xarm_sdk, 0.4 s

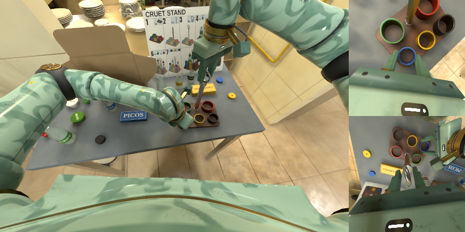R 464 -87 204, 0 0 -100, -64 77 0, 31. L 388 -30 37, 31 -29 -91, -70 -71 -1, 44. Base. Camera 145 3 471, 51 2 -86, 4 -100 0
right.set_servo_cartesian([463.9, -87.3, 204.3, 180.0, 0.1, -140.5])
right.set_gripper_position(237)
left.set_servo_cartesian([388.3, -29.9, 36.6, -179.6, -25.0, -44.5])
left.set_gripper_position(342)
base.move(0.0, 0.0, 0.0)

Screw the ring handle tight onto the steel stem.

right.set_servo_cartesian([463.9, -87.4, 204.1, 179.9, 0.1, -115.9])
right.set_gripper_position(437)
left.set_servo_cartesian([388.3, -29.7, 37.1, -179.4, -24.9, -44.5])
left.set_gripper_position(266)
